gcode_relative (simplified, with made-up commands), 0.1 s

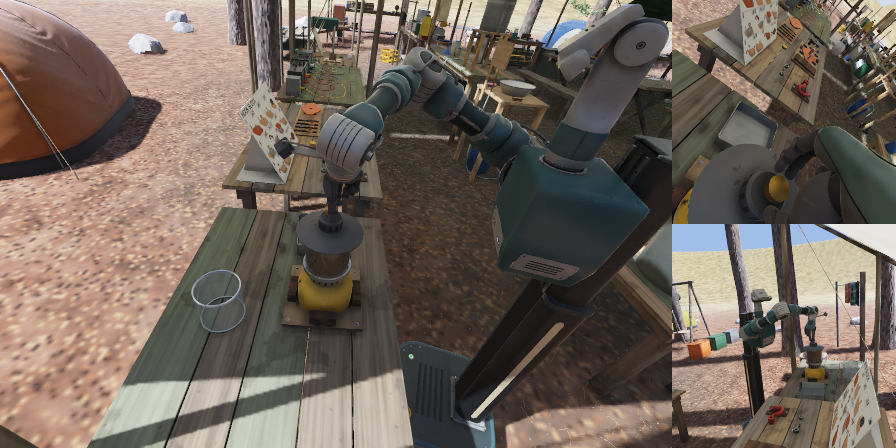R 470 101 1057, -1 0 -100, 23 -97 0, 36, tips 15 21 124, 23 72 126, 6 72 125, -10 40 66, -22 39 59. Camera 329 628 1441, 19 -76 -62, -95 -30 8

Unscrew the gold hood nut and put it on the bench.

G91 G1 X-1.2 Y0.3 Z-0.6 A0.0 B0.2 C-12.2 S36.3
